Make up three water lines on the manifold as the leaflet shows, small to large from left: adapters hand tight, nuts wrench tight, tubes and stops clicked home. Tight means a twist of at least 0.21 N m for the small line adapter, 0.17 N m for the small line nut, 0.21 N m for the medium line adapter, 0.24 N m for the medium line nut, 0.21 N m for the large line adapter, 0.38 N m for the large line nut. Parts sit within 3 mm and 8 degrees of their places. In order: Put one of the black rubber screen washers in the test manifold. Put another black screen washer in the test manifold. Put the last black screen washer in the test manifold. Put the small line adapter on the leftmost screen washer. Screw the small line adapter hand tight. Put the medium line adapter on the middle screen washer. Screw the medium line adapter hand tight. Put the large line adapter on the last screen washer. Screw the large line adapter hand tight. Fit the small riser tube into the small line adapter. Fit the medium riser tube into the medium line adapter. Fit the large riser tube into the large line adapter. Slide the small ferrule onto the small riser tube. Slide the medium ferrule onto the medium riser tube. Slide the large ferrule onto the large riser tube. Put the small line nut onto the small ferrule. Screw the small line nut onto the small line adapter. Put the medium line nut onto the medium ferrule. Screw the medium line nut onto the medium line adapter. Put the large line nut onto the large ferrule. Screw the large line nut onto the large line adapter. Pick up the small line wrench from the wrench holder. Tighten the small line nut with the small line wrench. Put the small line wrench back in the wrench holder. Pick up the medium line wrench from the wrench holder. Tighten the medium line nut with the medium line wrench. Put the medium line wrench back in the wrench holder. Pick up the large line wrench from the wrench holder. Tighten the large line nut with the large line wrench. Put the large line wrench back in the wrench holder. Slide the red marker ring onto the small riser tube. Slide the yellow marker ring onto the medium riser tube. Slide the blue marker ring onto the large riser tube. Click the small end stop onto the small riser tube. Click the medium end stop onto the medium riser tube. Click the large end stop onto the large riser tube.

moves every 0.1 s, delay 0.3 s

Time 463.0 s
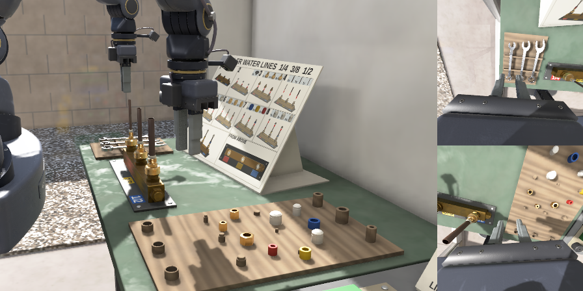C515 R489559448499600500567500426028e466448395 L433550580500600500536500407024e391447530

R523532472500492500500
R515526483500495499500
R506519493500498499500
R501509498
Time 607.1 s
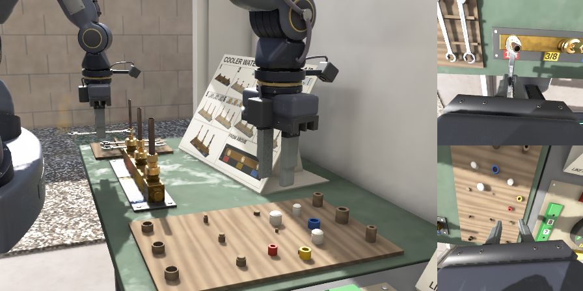C515 R522557411500600500559500419036e470452376 L429569521500600500532500405010e394440519

L501499495500494500500
L498499494500495500500
L495499494
L493499494
L492500493
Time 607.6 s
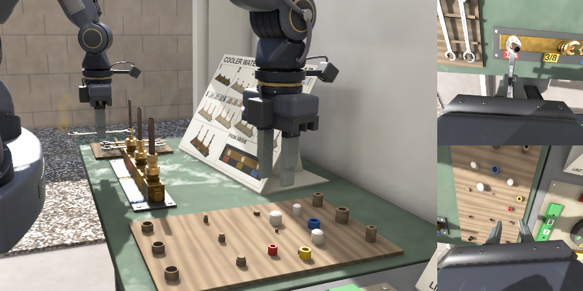C515 R522557411500600500559500419036e470452376 L429569521499600500536500407010e394440519

L490500492500500499500
L489498492
L493492495500500500500
L497484498
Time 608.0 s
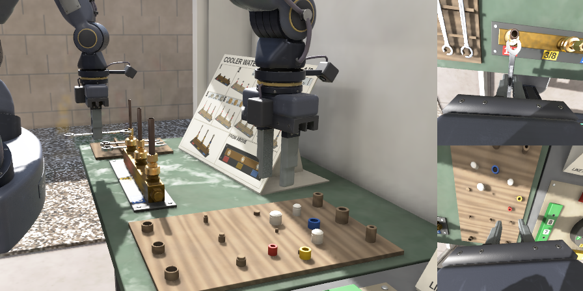C515 R522557411500600500559500419036e470452376 L427569519500600500538500407010e393439518

L499470500
L499457500
L499450500
L499452502
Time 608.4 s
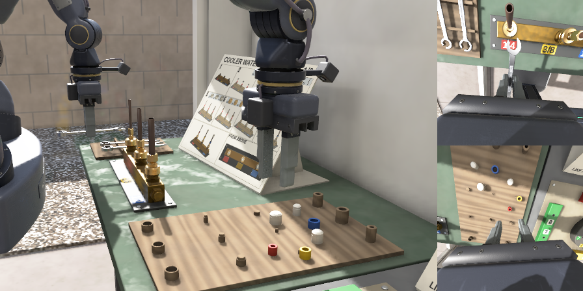C515 R522557411500600500559500419036e470452376 L424566516500600500538500407010e388437516

L501468514
L503487528
L505508538
L505521543
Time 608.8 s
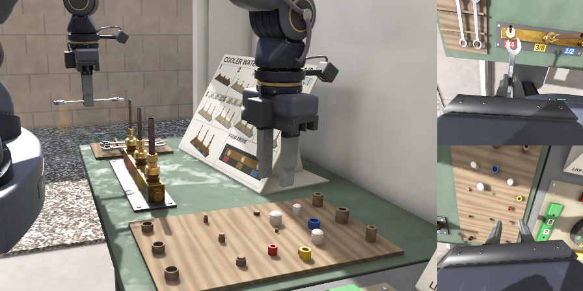C515 R522557411500600500559500419036e470452376 L424546517500600500538500407010e367435508

L504527543
L503528543501501500500
L504528544
L504527543
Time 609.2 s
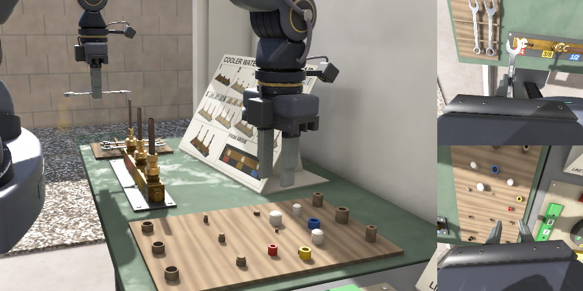C515 R522558411500600500559500419036e470452376 L426547531500600499538499407010e373435511

L504527543
L504528543
L504528543e519527532
L504527542e516529531
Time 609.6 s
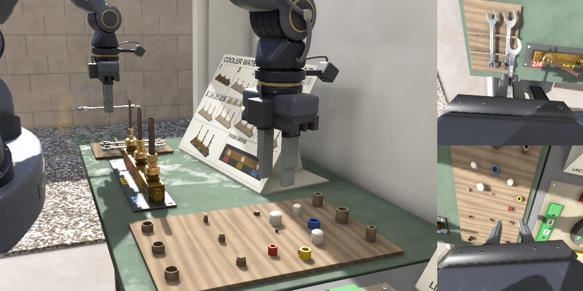C515 R522557411500600500559500419036e470452376 L428559550499600499537500407010e388440521

L504528540
L504528535500501499500
L502524522
L501517509
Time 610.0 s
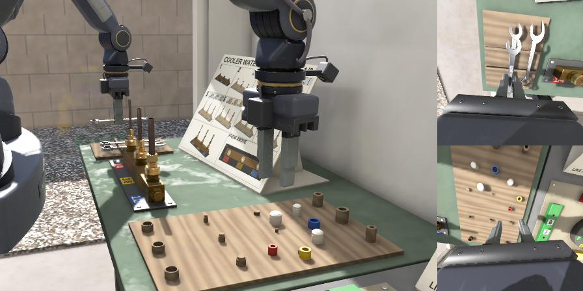C515 R522557411500600500559500419036e470452376 L429572569499600499537500407010e396451534

L500511501501500500500
L500508500
L500507499
L499507499
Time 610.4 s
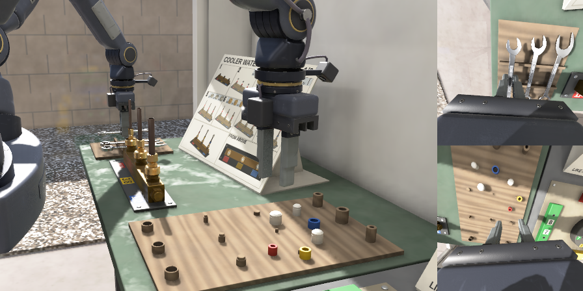C515 R522557412500600500559500419036e470452376 L431582579500600499536499407010e401461543

hold
hold
hold
L500499499500500500515
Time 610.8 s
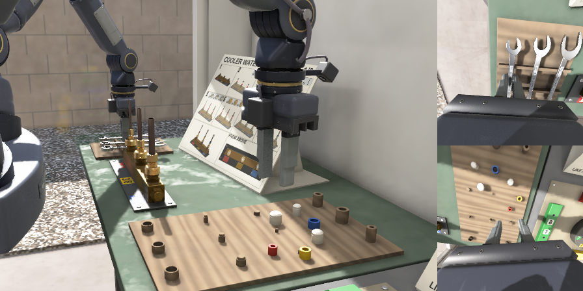C515 R522557411500600500559500419036e470452376 L431586579500600499536500407010e402463544

hold
hold
hold
hold
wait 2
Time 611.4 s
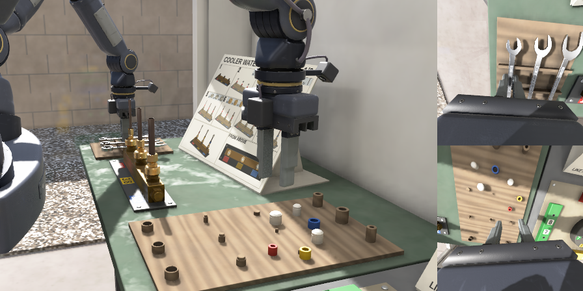C515 R522557411500600500559500419036e470452376 L431586579500600499536500407017e402464544

hold
L499493500
L499485499
L501473494
L504468488
L509479477
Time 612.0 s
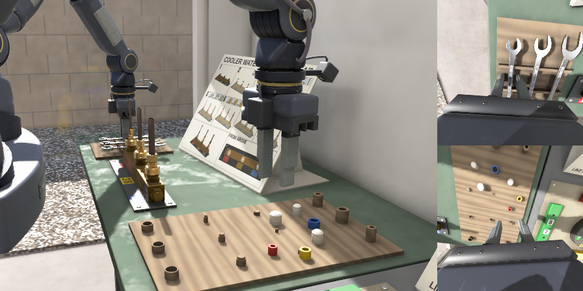C515 R522557412500600500559500419036e470452376 L431586579500600499536500407025e402463544

L513495469
L510507476
L504511489
L500509496
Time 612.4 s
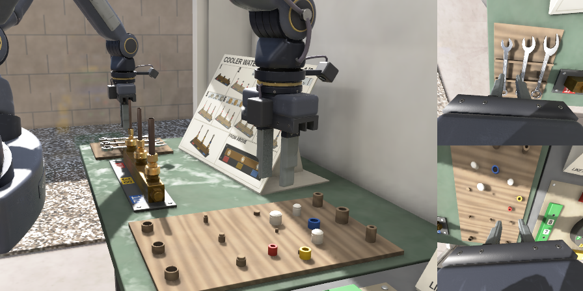C515 R522557411500600500559500419036e470452376 L433575574500600500536500407025e400455538

hold
hold
hold
L500502500
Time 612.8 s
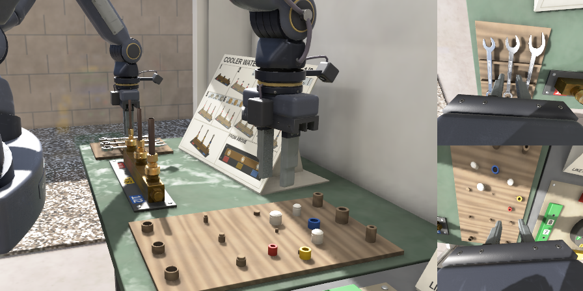C515 R522557411500600500559500419036e470452376 L436579568500600499536500407025e403456537

L500506500
L500512500500499500500
L499516500
L499514500
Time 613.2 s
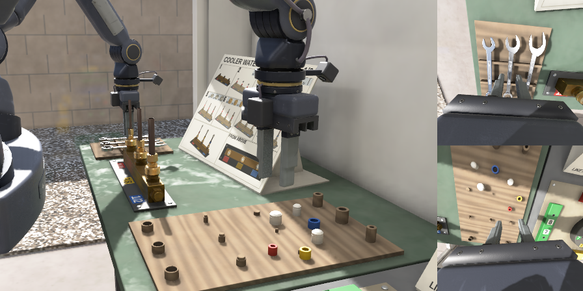C515 R522557411500600500559500419036e470452376 L436580568500600499536500407025e403456537

L499510500
hold
hold
hold
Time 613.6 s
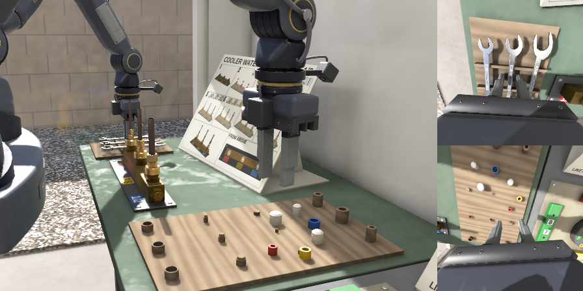C515 R522557411500600500559500419036e470452376 L436586568500600499537500407025e406460540

L500499499501500500475
hold
hold
hold
hold
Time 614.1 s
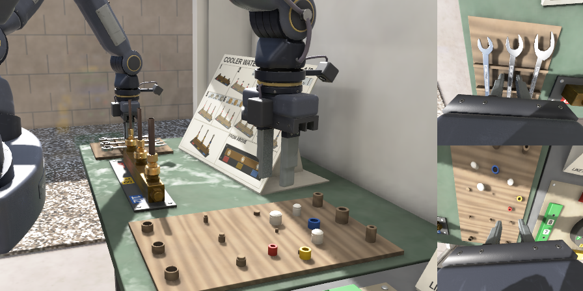C515 R522557411500600500559500419036e470452376 L436586568500600500537500407025e407461540

hold
hold
hold
L499491500
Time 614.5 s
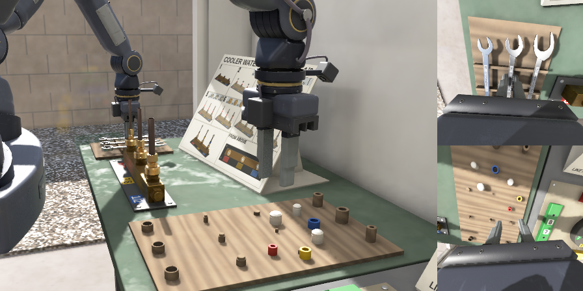C515 R522557411500600500559500419036e470452376 L436586568500600500537500407010e407461540

L499480500
L499464498
L499452495
L498447489500499500500
L497447481
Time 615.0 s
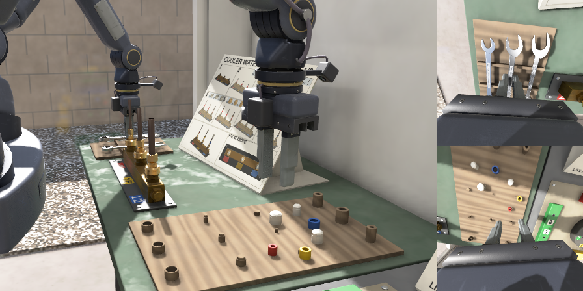C515 R522557412500600500559500419036e470452376 L436581568500600500537500407010e405458538

L496454470499498500500
L495462461499497500500
L494470453500497500500
L493477448500497500500
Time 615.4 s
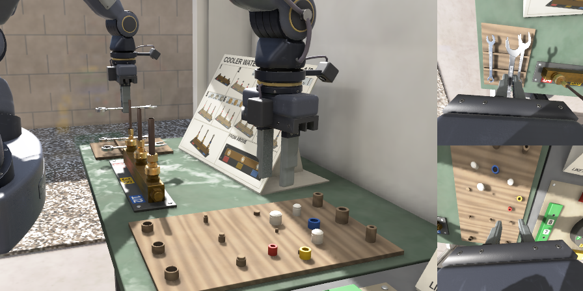C515 R522557411500600500559500419036e470452376 L435559562500600500538500408010e395445527

L493481446499497500500
L493483446499497500500
L493484446500497500500
L493484446500496500500
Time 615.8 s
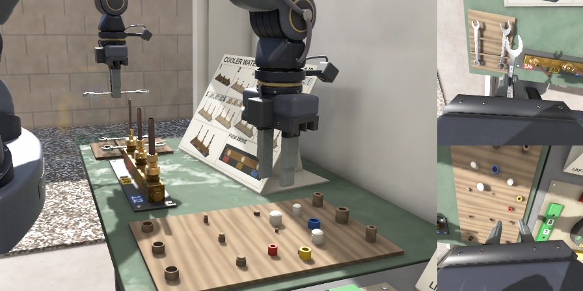C515 R522557411500600500559500419036e470452376 L433547541500600500542500409010e382437516

L493489446499496500500
L493498447499497500500
L494515459499498500500
L496529472499498500500
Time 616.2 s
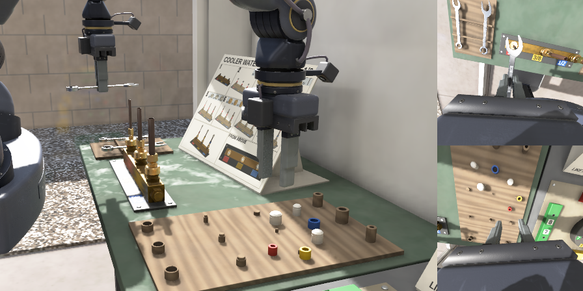C515 R522557411500600500559500419036e470452376 L431540518500600501547500412010e370435509

L499530486
L499522495
L499511498
hold
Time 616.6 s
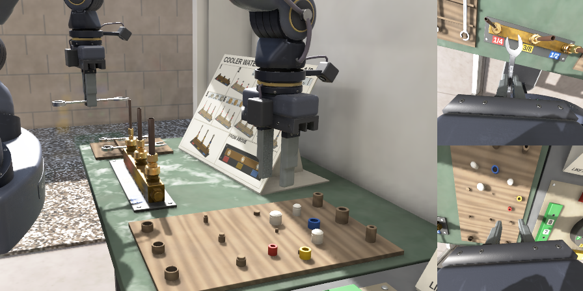C515 R522557411500600500559500419036e470452376 L429548503500600500550500413010e372435509

L499499500
hold
hold
hold
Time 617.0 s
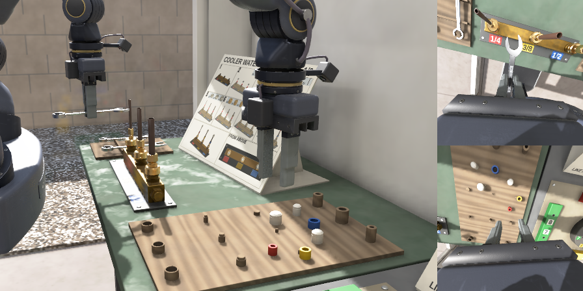C515 R522557411500600500559500419036e470452376 L429553502500600500550500413010e378435510

hold
L500500501
hold
L499499500
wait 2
L500502496
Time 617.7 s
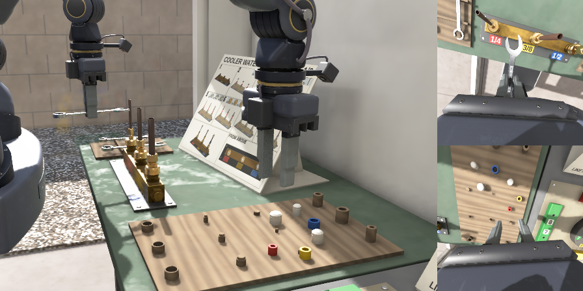C515 R522557411500600500559500419036e470452376 L429553503500600500550500413010e378435511

L501506490
L503512482
L505517475
L506520471
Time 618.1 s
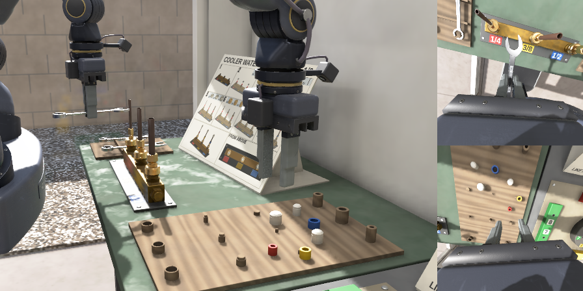C515 R522557411500600500559500419036e470452376 L429553502500600500550500414010e379435511

L506521469
L507519474
L508518480
L509513493
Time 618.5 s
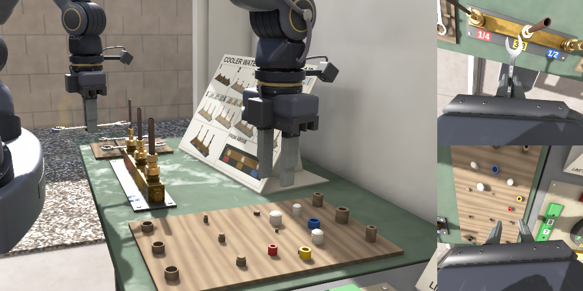C515 R522557411500600500559500419036e470452376 L432560492500600500550500413010e392436510

L509508503
L506503506
L503500505
L501499504
